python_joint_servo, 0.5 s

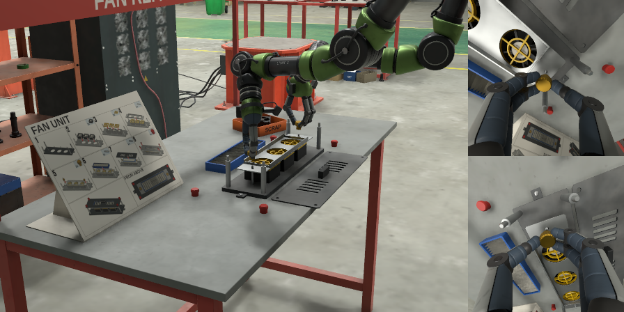R joints -8 8 83 -17 -55 -152, 583 -174 110, 0 0 -100, -97 24 0, 15, tips 0 -16 143, 12 16 146, -12 16 146. L joints -11 29 53 -29 -111 -48, 583 172 111, 0 0 -100, -56 83 0, 14, tips 0 15 143, 12 -17 146, -12 -16 146. Torso joints 836. Base. Camera -132 1615 647, 45 -83 -32, -88 -47 -1
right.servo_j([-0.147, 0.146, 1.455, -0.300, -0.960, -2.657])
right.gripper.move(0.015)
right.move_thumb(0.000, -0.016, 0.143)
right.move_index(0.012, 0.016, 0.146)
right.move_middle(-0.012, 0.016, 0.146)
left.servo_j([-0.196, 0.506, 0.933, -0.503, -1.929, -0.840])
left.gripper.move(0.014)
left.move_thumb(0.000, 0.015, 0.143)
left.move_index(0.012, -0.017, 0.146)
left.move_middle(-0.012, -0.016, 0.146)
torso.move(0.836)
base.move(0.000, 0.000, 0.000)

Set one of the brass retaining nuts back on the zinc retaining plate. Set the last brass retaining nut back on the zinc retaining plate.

right.servo_j([-0.146, 0.145, 1.442, -0.303, -0.945, -2.652])
right.gripper.move(0.000)
right.move_thumb(0.000, 0.005, 0.133)
right.move_index(0.012, -0.002, 0.138)
right.move_middle(-0.012, -0.002, 0.138)
left.servo_j([-0.194, 0.514, 0.903, -0.497, -1.909, -0.832])
left.gripper.move(0.000)
left.move_thumb(0.000, -0.006, 0.133)
left.move_index(0.012, 0.003, 0.137)
left.move_middle(-0.012, 0.002, 0.138)
